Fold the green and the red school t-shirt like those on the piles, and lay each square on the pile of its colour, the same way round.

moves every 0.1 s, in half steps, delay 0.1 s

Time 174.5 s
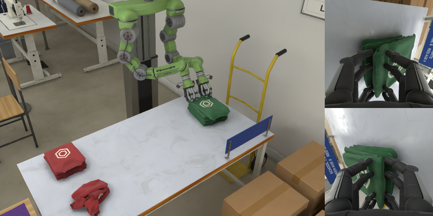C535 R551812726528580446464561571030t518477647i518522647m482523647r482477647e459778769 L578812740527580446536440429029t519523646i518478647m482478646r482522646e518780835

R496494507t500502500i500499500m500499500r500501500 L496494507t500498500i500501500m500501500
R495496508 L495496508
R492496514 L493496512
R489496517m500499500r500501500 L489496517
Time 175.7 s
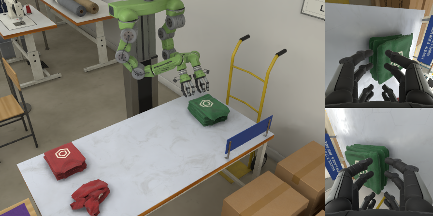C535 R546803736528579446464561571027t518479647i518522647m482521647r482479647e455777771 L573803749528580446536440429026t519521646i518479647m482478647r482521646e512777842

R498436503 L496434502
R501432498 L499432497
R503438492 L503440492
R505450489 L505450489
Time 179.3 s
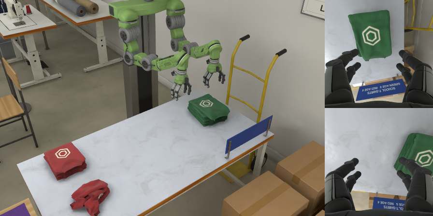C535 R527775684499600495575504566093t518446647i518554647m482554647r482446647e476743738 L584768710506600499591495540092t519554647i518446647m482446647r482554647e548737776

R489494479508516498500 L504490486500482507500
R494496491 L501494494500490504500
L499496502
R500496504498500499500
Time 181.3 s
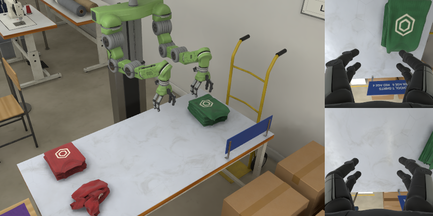C535 R496774649500600499581500558093t518446647i518554647m482554647r482446647e446740702 L555767676500600500586500551092t519554647i518446647m482446647r482554647e521732740

B512437500
B512435500
B513433500
B513431500
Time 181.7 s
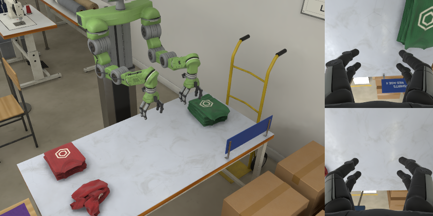C535 R479774631500600500581500558093t518446647i518554647m482554647r482446647e432740687 L538767658500600500586500551092t519554647i518446647m482446647r482554647e507732725

B513430500
B513431500
B513432500
B513432500
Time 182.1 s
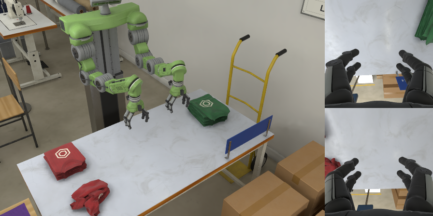C535 R455774607500600500581500558093t518446647i518554647m482554647r482446647e406740660 L514767634500600500586499551092t519554647i518446647m482446647r482554647e481732698

B513433500
B513435500
B512437500
B512440500
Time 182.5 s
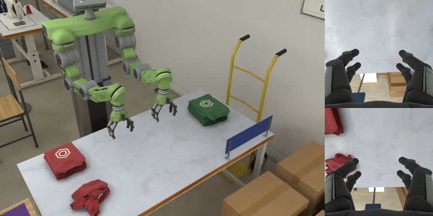C535 R436774586500600500581500558093t518446647i518554647m482554647r482446647e387740640 L495767613500600500586500551092t519554647i518446647m482446647r482554647e462732677

B511443500
L501498506 B510446500
B509451500
B509455500
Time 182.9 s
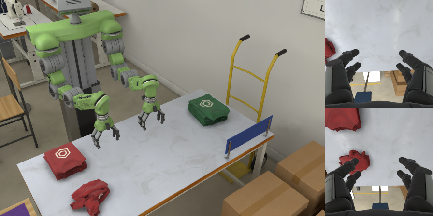C535 R419774569500600500581500558093t518446647i518554647m482554647r482446647e371740623 L479767596500600500586499551092t519554647i518446647m482446647r482554647e446732660

B508460500
B507465500
B505470500
B504475500
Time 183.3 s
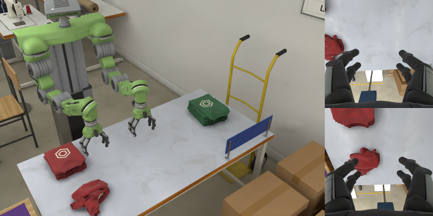C535 R409774557500600500581500558093t518446647i518554647m482554647r482446647e360740611 L468767584500600500586499551092t519554647i518446647m482446647r482554647e435732649

B504481500
B503487500
B501493500
hold
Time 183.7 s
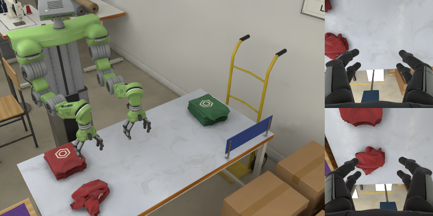C535 R404774553500600500581500558093t518446647i518554647m482554647r482446647e356740607 L463767580501600500586499551092t519554647i518446647m482446647r482554647e431732645

hold
R506502506500508500500t500503500i500499500m500499500r500502500
R510508504500516500500t500509500i500493500m500494500r500507500
R515516502500524500500t500513500i500489500m500489500r500511500
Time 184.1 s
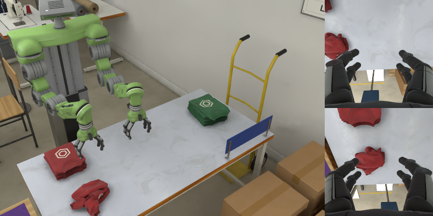C535 R406775554500600500584500554088t518449647i518553647m482553647r482448647e356741607 L464767581500600500586500551092t519554647i518446647m482446647r482554647e431732645

R520520503500532500500i500489500m500489500r500511500e515514495
R522522502500536500500i500489500m500489500r500512500e514510497
R521524504498536499500t500502500i500488500m500489500r500512500
R520524506498534499500t500503500i500488500m500488500r500512500e514516497
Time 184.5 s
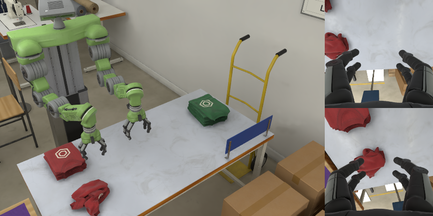C535 R411780554500600500595500531064t518459647i518539647m482539647r482462647e359744606 L464767580500600500586500551092t519554647i518446647m482446647r482554647e431732645

R520526506500534500500t500506500i500488500m500488500r500512500e511512497
R518526504500536500500t500511500i500495500m500489500r500505500
R516528501498536499500t500512500i500494500m500494500r500506500e511514497
R516528501499536497500t500503499i500493498m500494498r500506498
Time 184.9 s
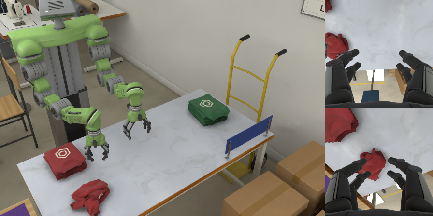C535 R415786554499600500600501506044t518469647i518529647m482527647r482471647e362746606 L464767580500600500586500551092t519554647i518446647m482446647r482554647e431732645

R513530501501536498500t500513496i500477493m500479493r500523493
R511530502500536500500t500502500i500498500m500498500r500501500
R509530501498534499500t500512498i500489497m500488497r500511497
R507530500498534499500t500498502i500510503m500510503r500490503
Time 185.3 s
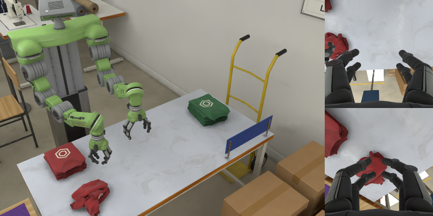C535 R418793554500600500598500480025t518477646i518518645m482517645r482482645e363751605 L464767580500600500586500551092t519554647i518446647m482446647r482554647e431732645

R506532499500536500500
R506532499500536500500
R504534498498536499500
R504536498498536499500
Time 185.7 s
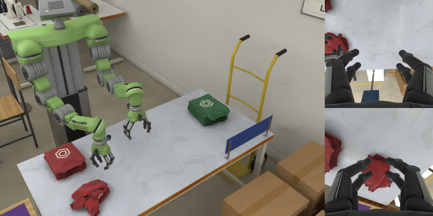C535 R419800553499600500589500455033t518475647i518524646m482524646r482476646e364755605 L464767580500600500586500551092t519554647i518446647m482446647r482554647e431732645

R503538499501534498500
R503540499501534498500
R501540498498536499500
R501542498498536499500
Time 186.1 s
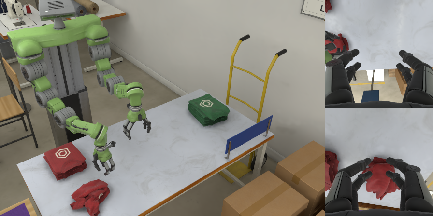C535 R420809553500600500575500433034t518475647i518525646m482525647r482475646e364760604 L464767580500600500586500551092t519554647i518446647m482446647r482554647e431732645

R501540498498534499500
R500534500500528500500
R499522502500520500500
R499510502498510499500
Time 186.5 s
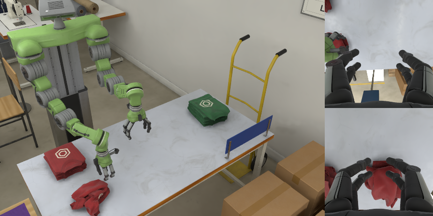C535 R421816552500600500559500419034t518475647i518525646m482525647r482475646e364762604 L464767580500600500586500551092t519554647i518446647m482446647r482554647e431732645

hold
hold
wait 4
R497498501
hold
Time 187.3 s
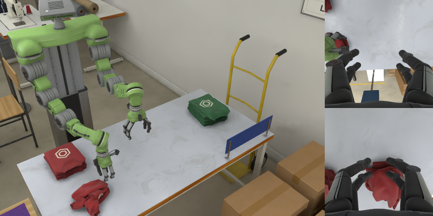C535 R421817552500600499558500419034t518475647i518525646m482525647r482475646e364762605 L464767580500600500586500551092t519554647i518446647m482446647r482554647e431732645

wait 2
R496506502
R495516504
R495528504502502501500
R495534504
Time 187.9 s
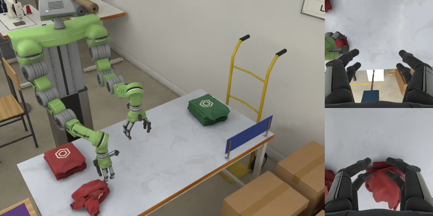C535 R420819552500600500558500419034t518475647i518525646m482525647r482475646e364763605 L464767580500600500586500551092t519554647i518446647m482446647r482554647e431732645

R493538503
R494538501
R497530501
R497522501
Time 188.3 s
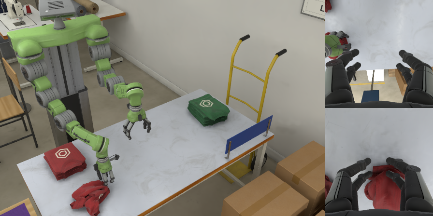C535 R420827552499600500558501418034t518475647i518525646m482525647r482475646e363765605 L464767580500600500586500551092t519554647i518446647m482446647r482554647e431732645

hold
R498504503m500501500
R498502503501500498500
hold
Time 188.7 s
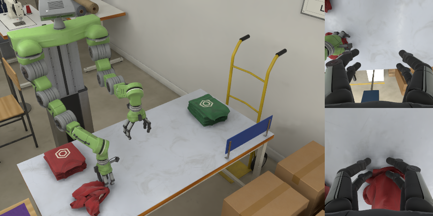C535 R420830552500600500558500418034t518475647i518525646m482524646r482475646e363765605 L464767580500600500586500551092t519554647i518446647m482446647r482554647e431732645

hold
hold
Rm500502501
R498502503
R498504503
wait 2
Rm500502502
